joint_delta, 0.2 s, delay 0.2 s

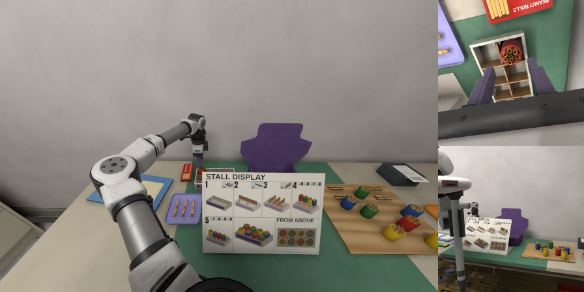R joints -49 100 95 79 79 87 59, 829 100 974, 0 1 -100, 100 2 0, 49. Torso joints 673. Base. Camera 257 0 1481, 81 0 -58, 0 -100 0

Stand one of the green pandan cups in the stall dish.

R500506495498495506501500 B500500500
